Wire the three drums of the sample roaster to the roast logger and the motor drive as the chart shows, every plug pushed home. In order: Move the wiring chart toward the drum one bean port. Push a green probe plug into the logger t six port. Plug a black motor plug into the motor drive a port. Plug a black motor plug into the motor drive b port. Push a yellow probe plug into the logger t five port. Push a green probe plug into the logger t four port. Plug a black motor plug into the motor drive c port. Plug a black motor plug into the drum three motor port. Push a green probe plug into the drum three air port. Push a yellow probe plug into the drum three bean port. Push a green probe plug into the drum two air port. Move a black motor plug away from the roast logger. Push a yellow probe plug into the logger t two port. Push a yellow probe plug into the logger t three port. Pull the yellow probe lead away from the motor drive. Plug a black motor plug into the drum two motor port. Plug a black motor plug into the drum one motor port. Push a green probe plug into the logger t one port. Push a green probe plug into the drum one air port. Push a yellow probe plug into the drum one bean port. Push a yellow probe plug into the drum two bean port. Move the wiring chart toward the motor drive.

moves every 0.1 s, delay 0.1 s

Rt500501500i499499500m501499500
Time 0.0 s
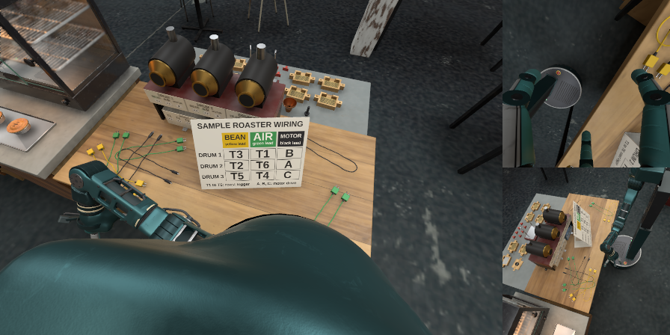C561 R395670289500600500538500592148t500416653i572542653m428542653e457623271 E523560

Rt500504500i494497501m506497501
Rt500523506i481489505m519489505
Rt500528507i481489505m519489505
Rt500528505i481489503m519489503
Rt500532500i481489501m519489501
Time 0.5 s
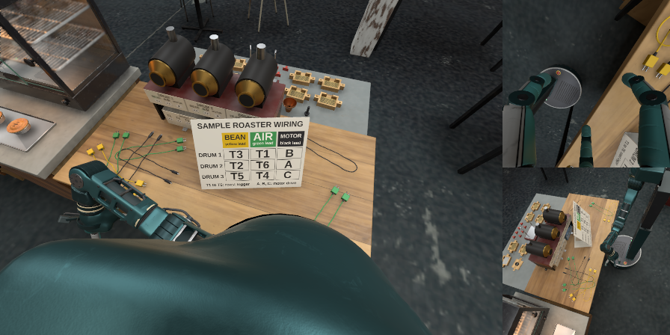C561 R395670289500600500538500592109t500440659i555532657m445532657e457623271 E523560

Rt500535494i481489500m519489500
Rt500535491i484491499m516491499
Rt500532486i488493498m512493498
Rt500530482i492495497m508495497
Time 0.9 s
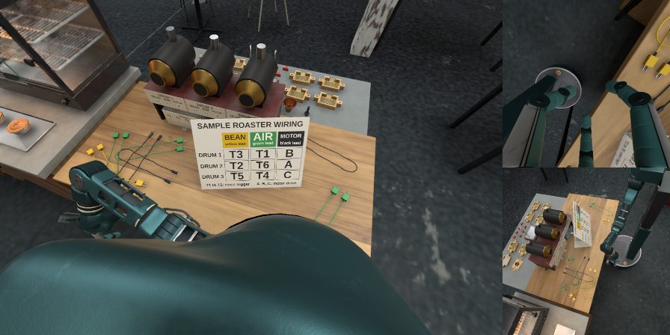C561 R395670289500600500538500592042t500488650i533519657m467519657e457623271 E523560

Rt500527479i494497497m506497497
Rt500522479i495497497m505497497
Rt500518482
Rt500515480
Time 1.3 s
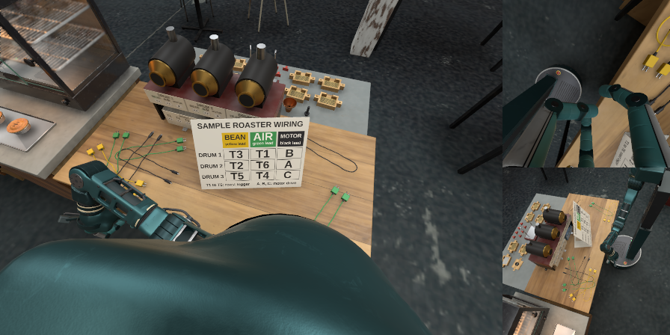C561 R395670289500600500538500592035t500517627i526515653m474515653e457623271 E523560

R500497500t500510482
R500490500t500504491e500491500
R500482500t500501495e500482500
R500479500t500499496e500477500
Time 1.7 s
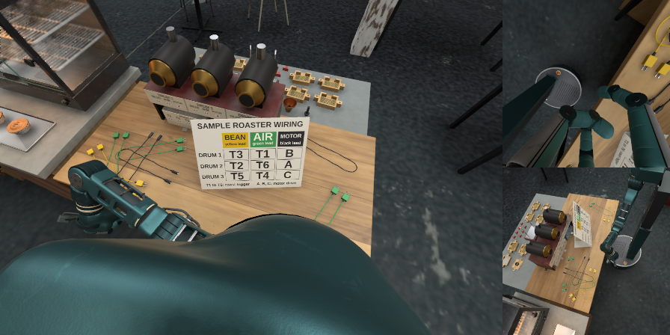C561 R395669289500600500538500592042t500529609i525515653m475515653e457621271 E523560

R501482500e500480500
R501489500t500500496e500487500
R500496500
hold
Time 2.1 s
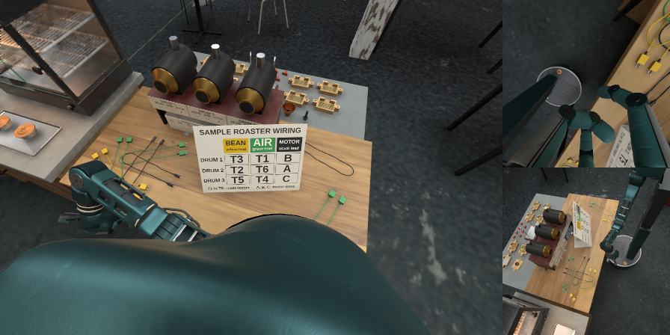C561 R395670289500600500538500592041t500528604i525515653m475515653e457623271 E523560

hold
Rt500500501
hold
B500500501
Rt500500502 B500500506
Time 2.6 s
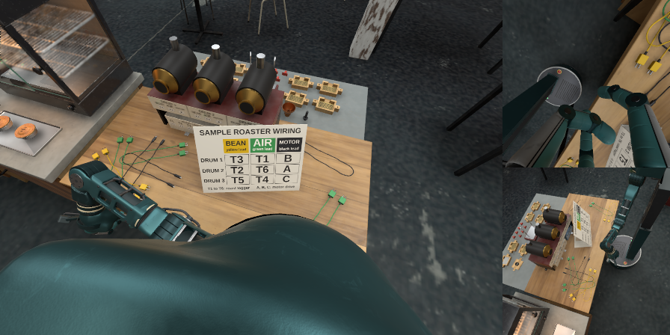C561 R395670289500600500538500592042t500529604i525515653m475515653e457622271 E523560

Rt500501502 B500500513
B500500520
R500500499t500501502 B500500526
Rt500500501 B500500533
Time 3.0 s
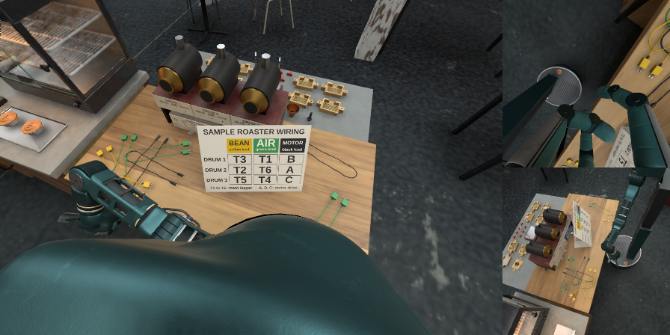C561 R395670289500600500538500592042t500530606i525515653m475515653e457622271 E523560

R500500499 B500500539
B500500545
B500500551
B500500556
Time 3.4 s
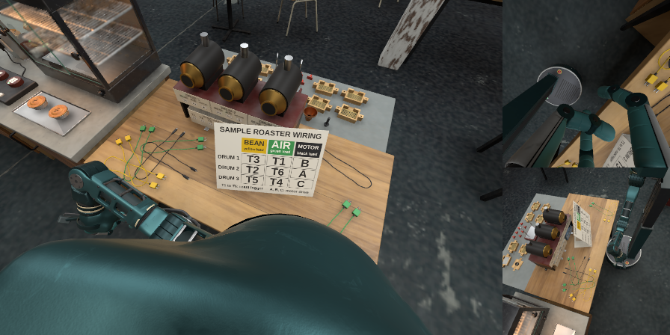C561 R395670288500600500538500592042t500530607i525515653m475515653e457623271 E523560

B500500561
R500500499 B500500566
B500500571
B500500574
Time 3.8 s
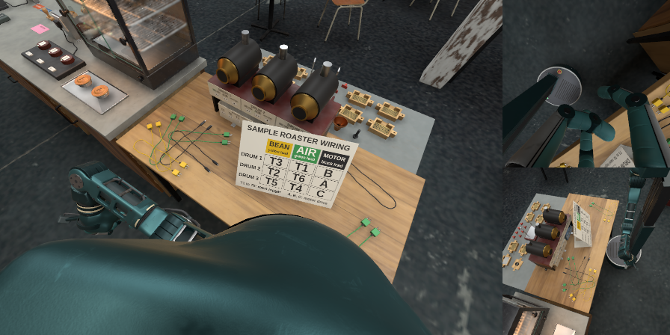C561 R395670288500600500538500592042t500530607i525515653m475515653e456623269 E523560

B500500577
B500500580
B500500583
B500500585
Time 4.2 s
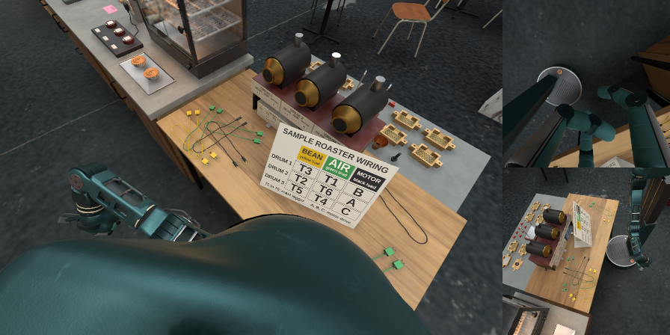C561 R395670288500600500538500592042t500529607i525515653m475515653e457623271 E523560

B500500587
R499500499 B500500588
B500500589
R500499500 B500500588
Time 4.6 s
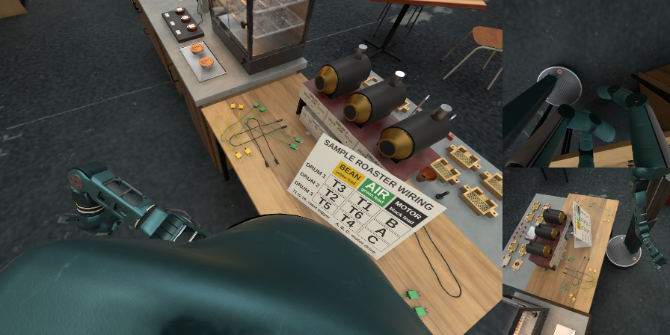C561 R394670288500600500538500592042t500530607i525515653m475515653e455622269 E523560

B500500588
B500500586
B500500585
B500500583
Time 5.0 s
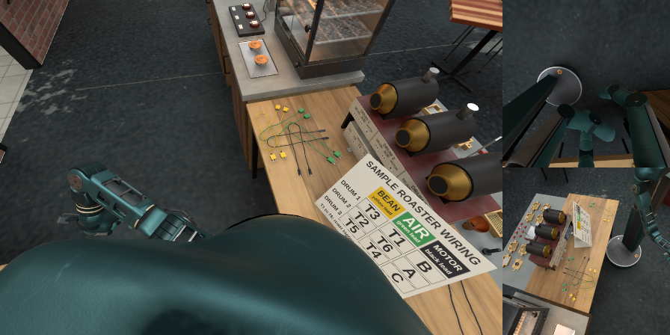C561 R394670288500600500538500592042t500529607i525515653m475515653e457622271 E523560

B500500580
B500500576
B500500572
B500500569
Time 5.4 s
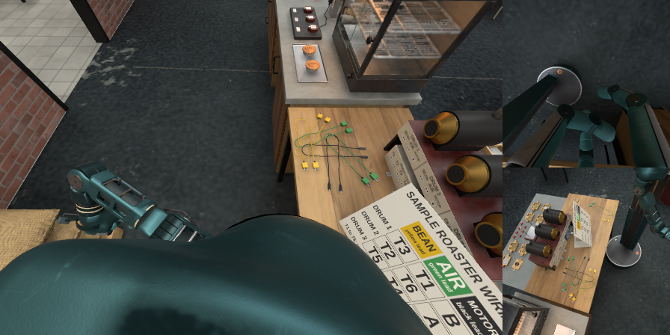C561 R394670288500600500538500592042t500530607i525515653m475515653e456622270 E523560

B500500564
B500500559
B500500554
B500500548
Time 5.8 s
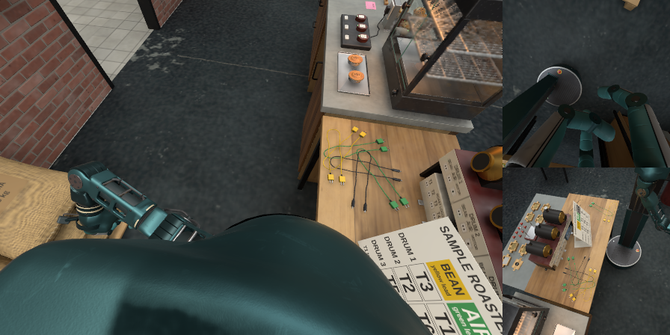C561 R394670288500600500538500592042t500529607i525515653m475515653e456622270 E523560

R501500501 B500500542
B500500536
B500500530
B500500523
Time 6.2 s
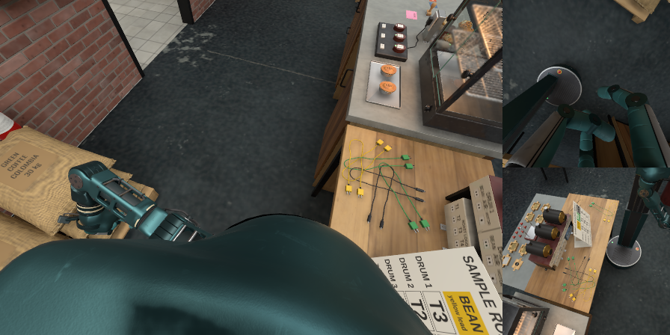C561 R395670288500600500538500592042t500530607i525515653m475515653e457622271 E523560

B500500517
R501500501 B500500510
B501500504
B505500500
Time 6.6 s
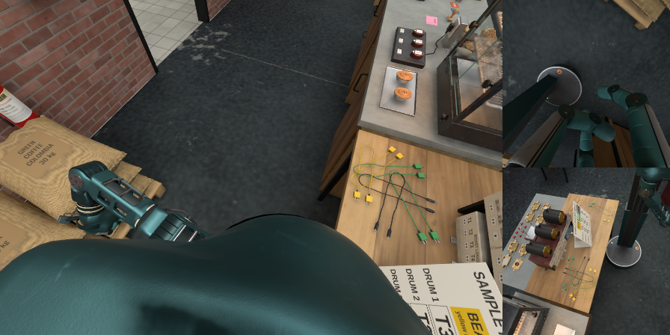C561 R395670289500600500538500592042t500530607i525515653m475515653e457623271 E523560

B513500499
B522500499
B530500500
B538500500
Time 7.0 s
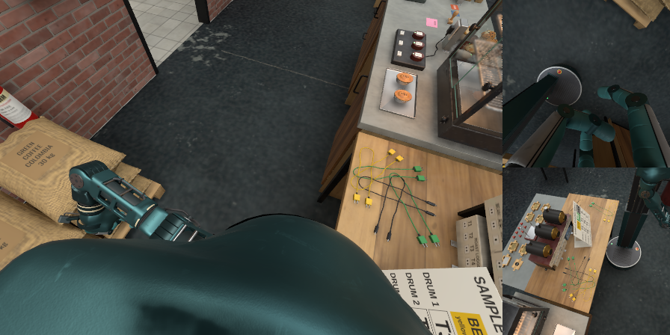C560 R395670289500600500538500592042t500529607i525515653m475515653e457623272 E523560

R501500502 B546500500
B552500500
B557500501
B562500501
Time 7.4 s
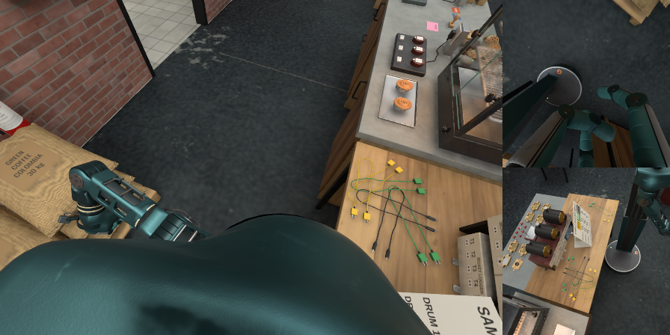C561 R395670289500600500538500592042t500530607i525515653m475515653e457623271 E523560

B567500501
B570500500
B572500500
B574500500
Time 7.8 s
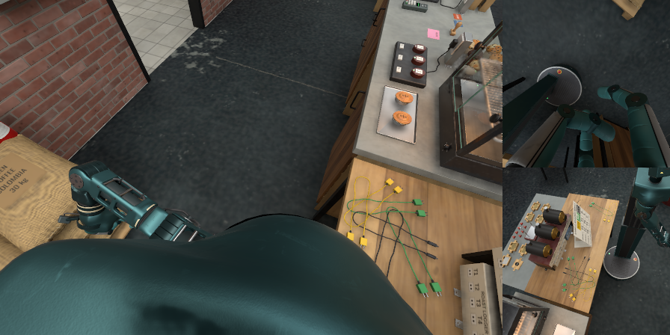C561 R395670289500600500538500592042t500529607i525515653m475515653e457623271 E523560

B574500501
B572500501
B570500501
B567500500
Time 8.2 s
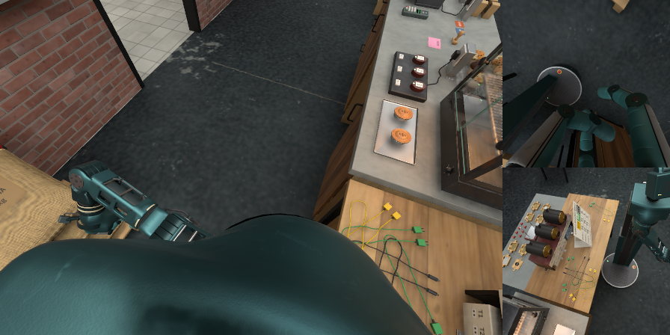C561 R395670288500600500538500592042t500530607i525515653m475515653e457623271 E523560

B564500500
B559500500
B553500501
B546500501
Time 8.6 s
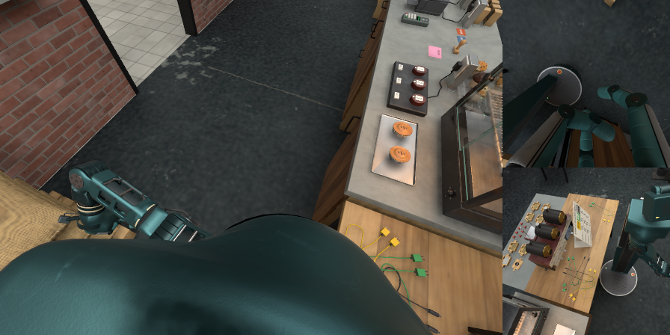C561 R395670288500600500538500592042t500530607i525515653m475515653e457622270 E523560

B539500500
B532500500
B524500500
B515500500
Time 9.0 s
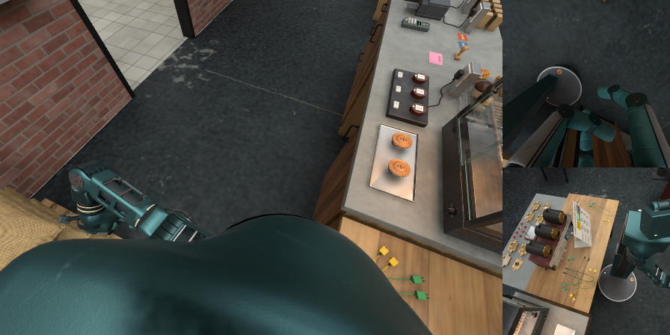C561 R395670288500600500538500592042t500530607i525515653m475515653e457622270 E523560

hold
B501500497
B500500491
B500500483
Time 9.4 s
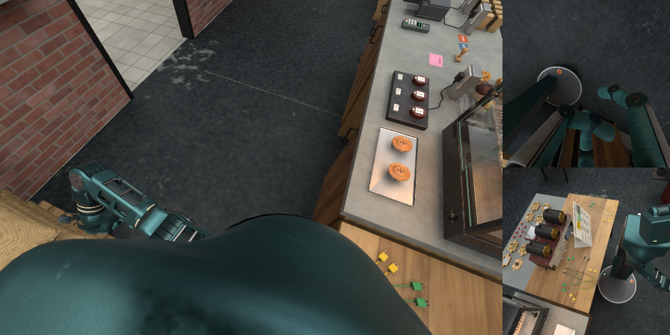C561 R395670289500600500538500592042t500530607i525515653m475515653e457623271 E523560

B500500476
B500500469
R501500502 B500500463
B500500456
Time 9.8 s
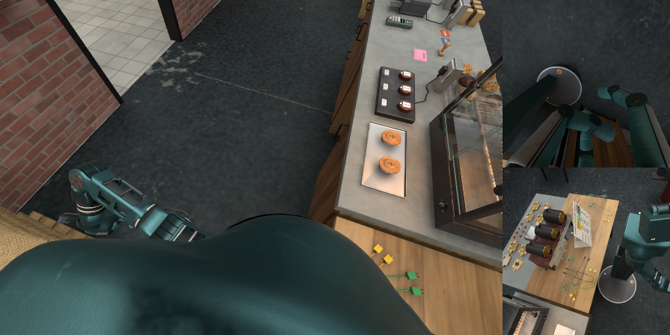C561 R395670288500600500538500592042t500529607i525515653m475515653e457622270 E523560

B500500451
B500500445
R501500501 B500500439
B500500434
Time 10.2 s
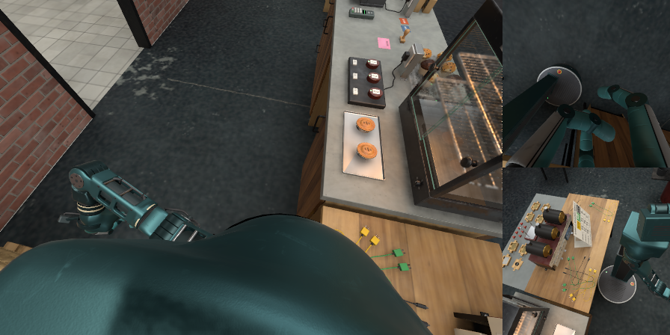C561 R395670289500600500538500592042t500530607i525515653m475515653e458622272 E523560

B500500430
B500500426
B500500422
B500500419
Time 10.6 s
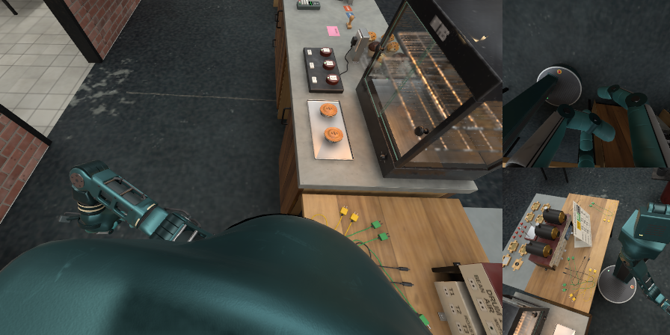C561 R395670289500600500538500592042t500529607i525515653m475515653e459622272 E523560

B500500416
B500500414
B500500413
B500500412
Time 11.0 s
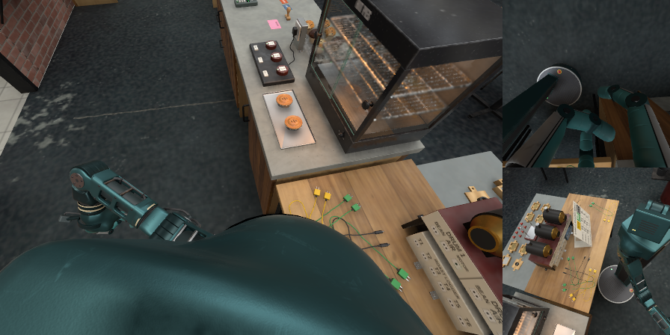C561 R395670289500600500538500592042t500530607i525515653m475515653e459622272 E523560

B500500412
B500500413
B500500414
B500500416
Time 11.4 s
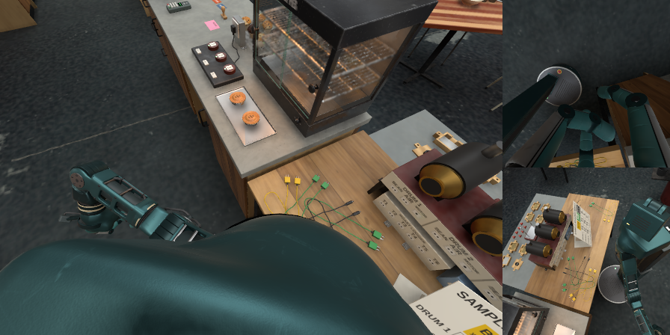C561 R395670289500600500538500592042t500530607i525515653m475515653e457622271 E523560

B500500417
B500500420
B500500424
B500500428
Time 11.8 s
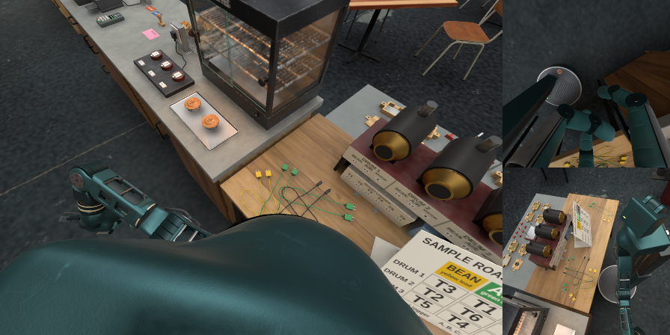C561 R395670289500600500538500592042t500530607i525515653m475515653e457622271 E523560

B500500433
B500500437
B500500442
B500500448
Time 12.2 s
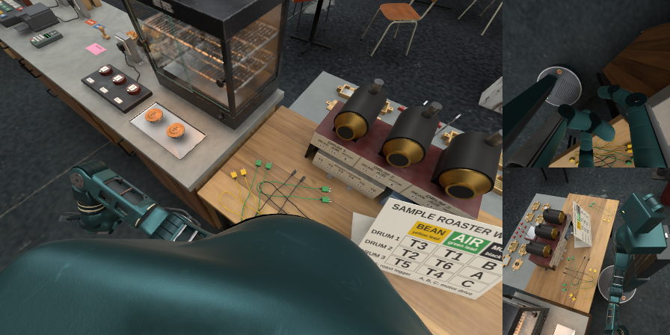C561 R395670289500600500538500592042t500530607i525515653m475515653e457622271 E523560

B500500455
B500500461
R500500499 B500500467
B500500474
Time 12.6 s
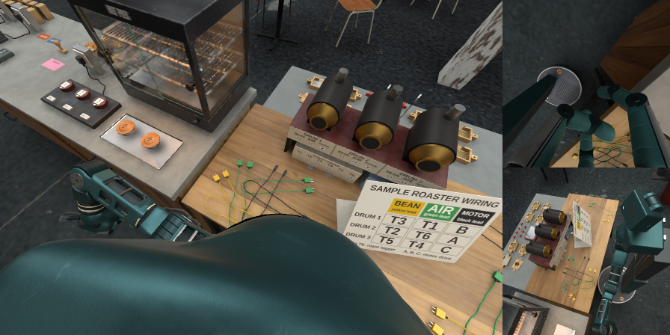C561 R395670289500600500538500592042t500529607i525515653m475515653e458623271 E523560

B500500481
B500500488
R499500499
hold
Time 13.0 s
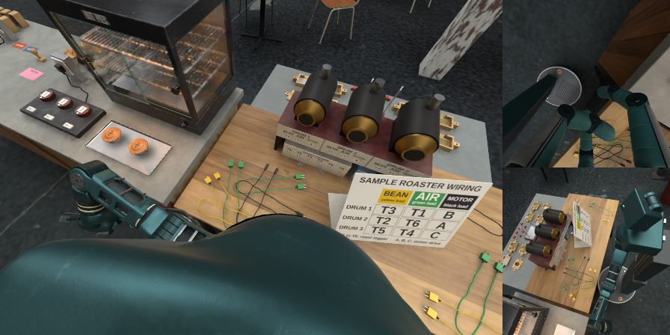C561 R395670289500600500538500592042t500530607i525515653m475515653e457623271 E523560

hold
hold
hold
hold
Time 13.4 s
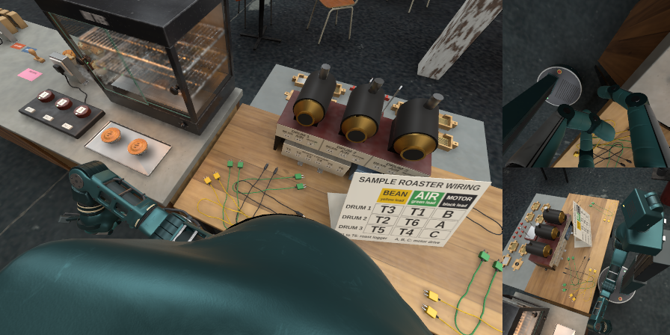C561 R395670289500600500538500592042t500529607i525515653m475515653e457623271 E523560

E491500
E468500
E438500
E415500
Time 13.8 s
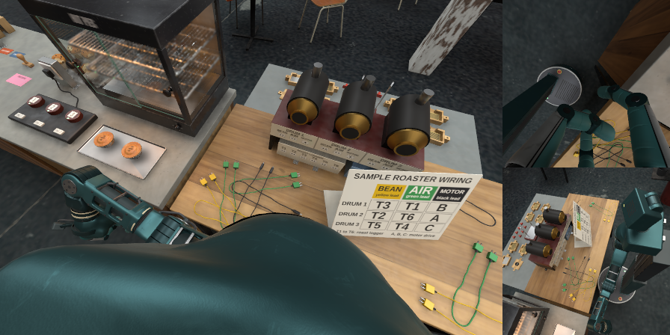C561 R387670272500600500524500597042t500530607i525515653m475515653e451623264 E514560

E411500
E430500
hold
hold
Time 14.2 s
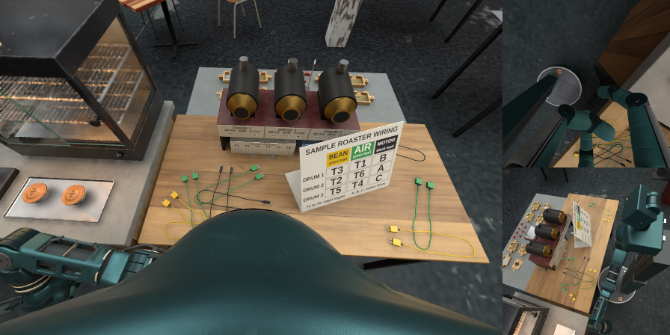C561 R380670239500600500496500600042t500530607i525515653m475515653e444623249 E498560

hold
hold
hold
hold
hold
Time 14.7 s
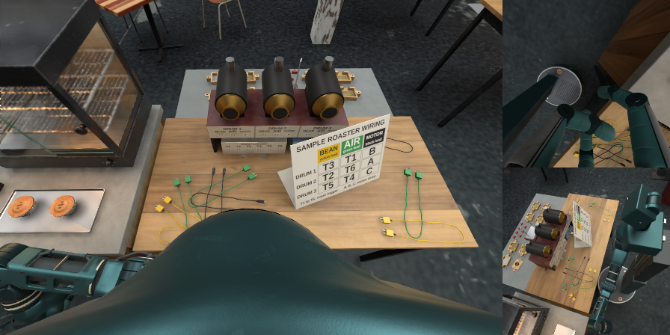C561 R379670237500600500495500600042t500529607i525515653m475515653e443623248 E497560

R504500504500502500500
R508499508500505500500
R514498514499508501500
R519497520499511501500
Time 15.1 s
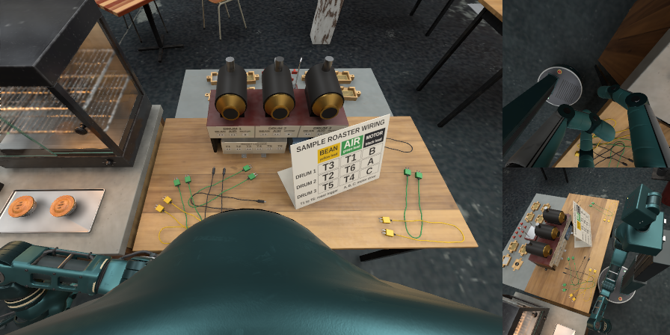C561 R382670240500600500500500600042t500530607i525515653m475515653e447625250 E497560

R527498529499515501500
R533497536499520501500
R538496542499523502500
R542495545499525502500
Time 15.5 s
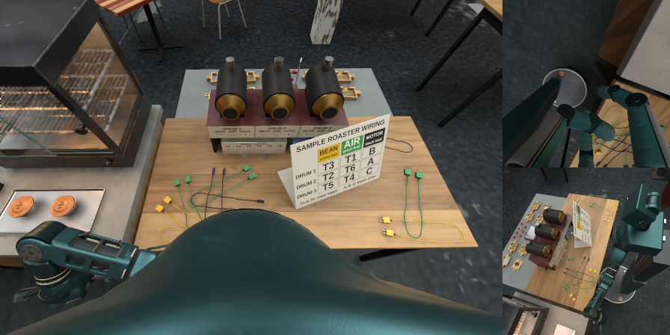C561 R393668252497600498524502597042t500529607i525515653m475515653e461634254 E497560

R545495546499526502500
R545495546499526502500
R545494547500526502500
R545494547500526502500
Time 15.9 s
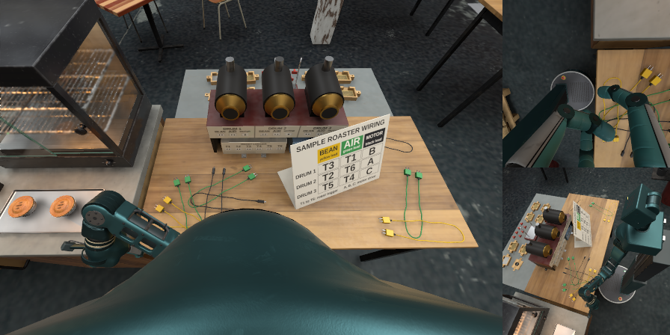C561 R414666274492600499561506579042t500530607i525515653m475515653e478640257 E497560

R546494546500526502500
R546494545500525501500
R547493545500525501500
R547493545501525501500
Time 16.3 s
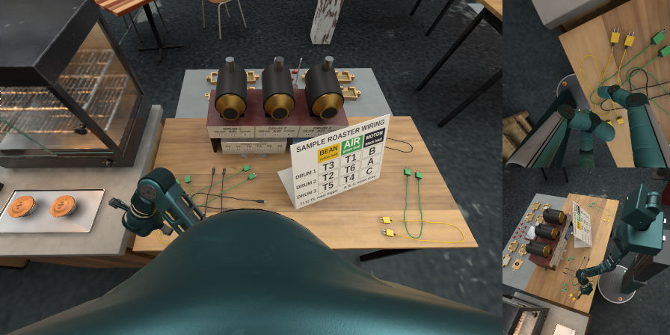C561 R431663291489599501583509555042t500529607i525515653m475515653e489642257 E497560

R548493544501526501500
R548492544501525501500
R548490543501524501500
R549489543501524500500
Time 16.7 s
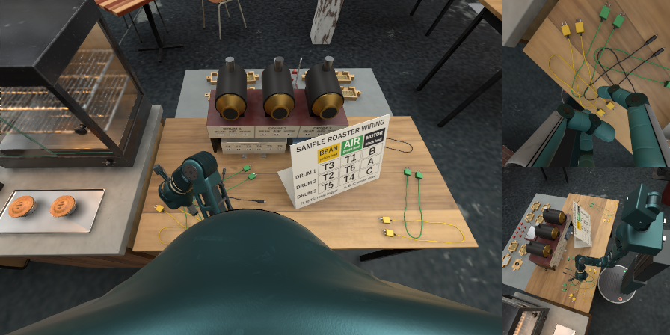C561 R451660309487599505597512521042t500530607i525515653m475515653e495642260 E497560

R550489542500524500500
R550488541500523500500
R551487540500522499500
R552486539500522499500
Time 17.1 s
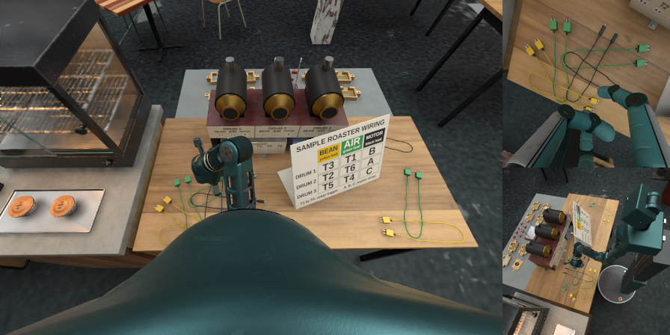C561 R475654328488599509598513484042t500530607i525515653m475515653e500640268 E497560

R552485537500521498500
R552483535500520498500
R553482534499519498500
R555482532498519497500
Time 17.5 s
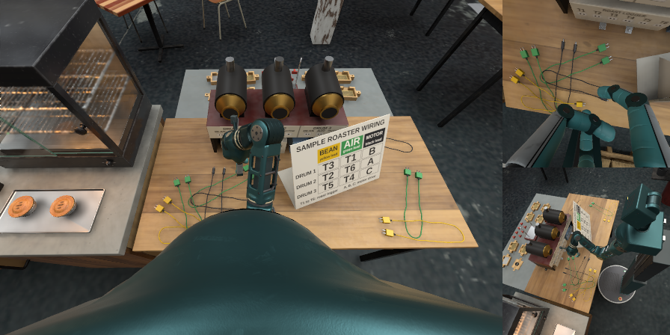C561 R494648341492599511590512459042t500529607i525515653m475515653e507635280 E497560

R555482530497518497500
R556482528497518497500
R556483525497517497500
R555484522497515497500
